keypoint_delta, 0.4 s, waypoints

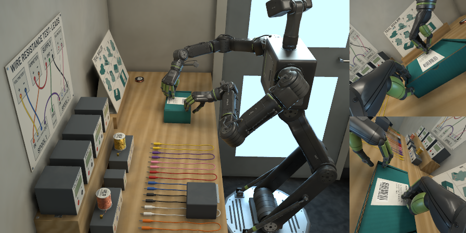R -14 964 1768, -5 99 -10, -47 -11 -87, 0, tips 14 47 117, 25 50 126, 3 46 124, -13 51 122, -27 53 109. L 82 974 1650, -48 88 2, 88 48 -7, 26, tips 15 -26 125, 21 -67 126, 5 -67 125, -12 -68 121, -27 -70 109. Base. Camera 1051, 0 53 85, 100 0 0

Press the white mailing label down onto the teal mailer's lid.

R531506501500499503500500503t495494502i500500500m499504502r500500499l500500500 L499507500500500499507506498t500500500m500506500r500501500l500500500 B500500500
